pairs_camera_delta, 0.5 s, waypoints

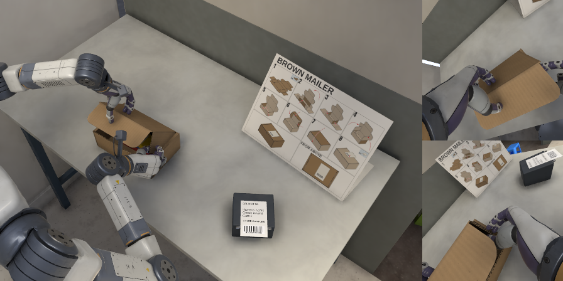R -179 29 1382, 4 -36 93, 94 32 8, 9, tips 15 35 124, 24 57 126, 6 59 125, -10 43 56, -22 42 51. L -283 -81 1376, -15 76 63, -54 47 -70, 55, tips 15 -12 124, 23 -81 125, 6 -82 125, -10 -40 66, -21 -39 59. Base. Camera 1219, 0 -62 -79

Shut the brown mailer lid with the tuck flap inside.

R: position x=+1 y=-1 z=+0 grip=+26 thumb thumb_x=+0 thumb_y=-13 thumb_z=+0 index index_x=-1 index_y=+15 index_z=+0 middle middle_x=+0 middle_y=+12 middle_z=+0 ring ring_x=+0 ring_y=-2 ring_z=+8 little little_x=+1 little_y=-3 little_z=+8 | L: position x=+0 y=+0 z=+0 grip=+1 thumb thumb_x=+0 thumb_y=+0 thumb_z=+0 index index_x=+0 index_y=+0 index_z=+0 ring ring_x=+0 ring_y=+0 ring_z=+0 little little_x=+0 little_y=+0 little_z=+0 | base forward=+0 left=+0 turn_left=+0.0
